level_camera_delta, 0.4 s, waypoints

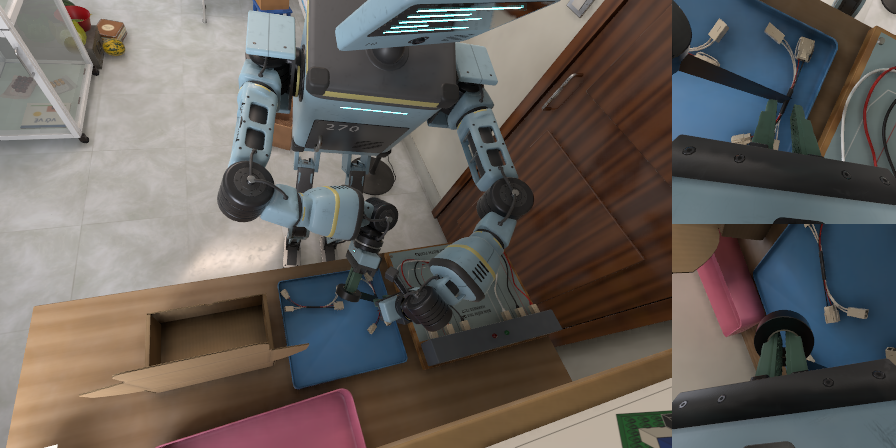R 175 748 260, -22 66 -72, -4 73 69, 6. L 283 812 266, -17 92 35, 91 1 41, 18. Base. Camera 860, 16 84 51, 98 -19 0

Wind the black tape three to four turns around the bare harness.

R500500500500500500524 L493494505504446508500 B500500500
